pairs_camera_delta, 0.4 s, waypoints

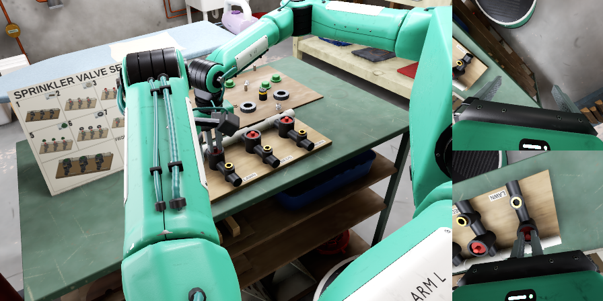R -31 -12 917, 8 79 61, -92 30 -27, 14. L -72 72 559, 9 79 61, -37 59 -72, 110. Base. Camera 629, -8 -79 -61

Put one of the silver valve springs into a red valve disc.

R: position x=+0 y=-5 z=-2 grip=+7 | L: position x=+0 y=+0 z=+0 rotation rx=+0.0 ry=+0.0 rz=+0.1
